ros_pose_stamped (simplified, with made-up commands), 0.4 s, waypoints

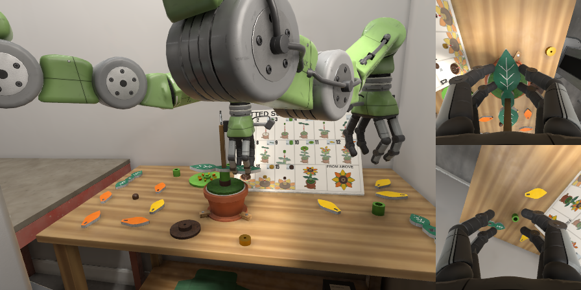R 539 -395 196, 0 0 -100, 76 65 0, 45, tips 18 -31 147, 18 30 147, -18 30 147, -18 -30 146. L 514 -81 145, -1 0 -100, -99 -12 1, 38, tips 19 24 147, 18 -30 146, -18 -28 146, -18 24 146. Base. Camera -149 -307 402, 88 40 -26, 39 -92 -7
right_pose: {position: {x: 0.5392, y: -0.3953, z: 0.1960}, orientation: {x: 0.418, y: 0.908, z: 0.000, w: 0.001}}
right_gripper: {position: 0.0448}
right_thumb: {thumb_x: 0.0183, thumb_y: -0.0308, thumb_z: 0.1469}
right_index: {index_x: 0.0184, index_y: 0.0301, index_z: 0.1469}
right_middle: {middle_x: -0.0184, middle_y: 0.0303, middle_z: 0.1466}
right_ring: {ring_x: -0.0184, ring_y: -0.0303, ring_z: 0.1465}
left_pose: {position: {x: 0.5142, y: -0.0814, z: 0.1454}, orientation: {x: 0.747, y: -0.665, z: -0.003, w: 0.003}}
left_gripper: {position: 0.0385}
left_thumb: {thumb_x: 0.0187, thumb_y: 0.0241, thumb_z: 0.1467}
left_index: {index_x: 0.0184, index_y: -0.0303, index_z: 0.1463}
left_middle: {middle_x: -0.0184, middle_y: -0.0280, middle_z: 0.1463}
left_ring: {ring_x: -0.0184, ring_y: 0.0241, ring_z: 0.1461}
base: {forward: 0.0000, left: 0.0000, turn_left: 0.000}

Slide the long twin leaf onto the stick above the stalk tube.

right_pose: {position: {x: 0.5392, y: -0.3950, z: 0.1962}, orientation: {x: 0.418, y: 0.908, z: 0.000, w: 0.001}}
right_gripper: {position: 0.0449}
right_thumb: {thumb_x: 0.0182, thumb_y: -0.0310, thumb_z: 0.1469}
right_middle: {middle_x: -0.0184, middle_y: 0.0300, middle_z: 0.1466}
right_ring: {ring_x: -0.0184, ring_y: -0.0303, ring_z: 0.1464}
left_pose: {position: {x: 0.5137, y: -0.0803, z: 0.1448}, orientation: {x: 0.748, y: -0.664, z: -0.003, w: 0.004}}
left_gripper: {position: 0.0445}
left_thumb: {thumb_x: 0.0187, thumb_y: 0.0276, thumb_z: 0.1468}
left_index: {index_x: 0.0184, index_y: -0.0337, index_z: 0.1463}
left_middle: {middle_x: -0.0184, middle_y: -0.0308, middle_z: 0.1463}
left_ring: {ring_x: -0.0184, ring_y: 0.0273, ring_z: 0.1461}
base: {forward: 0.0001, left: 0.0002, turn_left: 0.000}
